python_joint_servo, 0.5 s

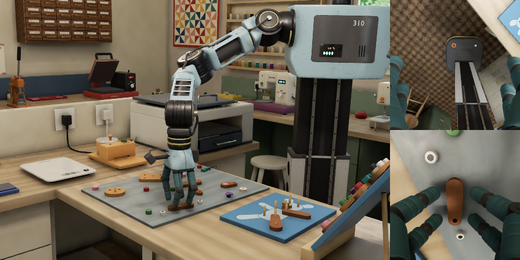R joints 31 59 -41 68 -113 75 -28, 462 -488 39, 0 0 -100, -89 -47 0, 31, tips 19 -24 131, 19 23 131, -19 24 131, -19 -24 131. L joints 110 39 -83 110 -68 103 -16, 396 112 414, 0 0 -100, 0 -100 0, 112, tips 19 66 131, 19 -66 131, -19 -66 131, -19 66 131. Torso joints 868. Base. Camera 1587 -414 455, -98 -3 -21, -3 100 2
right.servo_j([0.538, 1.022, -0.719, 1.184, -1.974, 1.309, -0.487])
right.gripper.move(0.031)
right.move_thumb(0.019, -0.024, 0.131)
right.move_index(0.019, 0.023, 0.131)
right.move_middle(-0.019, 0.024, 0.131)
right.move_ring(-0.019, -0.024, 0.131)
left.servo_j([1.918, 0.686, -1.447, 1.912, -1.195, 1.794, -0.283])
left.gripper.move(0.112)
left.move_thumb(0.019, 0.066, 0.131)
left.move_index(0.019, -0.066, 0.131)
left.move_middle(-0.019, -0.066, 0.131)
left.move_ring(-0.019, 0.066, 0.131)
torso.move(0.868)
base.move(0.000, 0.000, 0.000)

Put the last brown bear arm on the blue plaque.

right.servo_j([0.538, 0.987, -0.733, 1.132, -1.988, 1.276, -0.505])
right.move_middle(-0.019, 0.023, 0.131)
right.move_ring(-0.019, -0.023, 0.131)
